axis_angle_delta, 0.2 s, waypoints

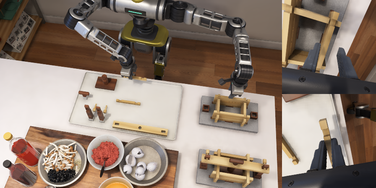R 358 38 85, -7 6 -100, -100 -4 7, 11. L 357 574 149, -6 -8 -100, -98 -18 8, 34. Base. Camera 1197 418 1432, -48 -19 -86, -30 95 -4

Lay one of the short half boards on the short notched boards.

right position: 0.1 3.2 2.0; rotation: 0.50 0.64 -0.58 18.3; gripper: 0.0
left position: 0.2 -4.1 1.0; rotation: -0.64 0.51 0.58 18.5
base: 0.0 0.0 0.0
